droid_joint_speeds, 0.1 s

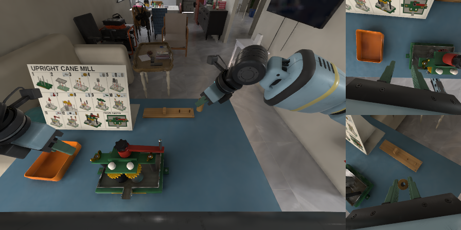R joints 107 42 -75 109 78 -73 20, 545 -110 187, 34 37 -86, 73 -68 0, 24. L joints 117 79 -78 142 94 -93 53, 344 309 192, 16 -3 -99, -18 -98 0, 44. Torso joints 422. Base. Head 0 48. Camera 184 0 509, 67 0 -74, 0 -100 0

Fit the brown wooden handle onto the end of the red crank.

[0.09, -0.17, 0.16, 0.15, 0.47, -0.17, -0.47, 1.00, 0.00, 0.00, 0.00, 0.00, 0.00, 0.00, 0.00, 0.60, 0.001, 0.000, 0.000, 0.00, 0.00, 0.00]
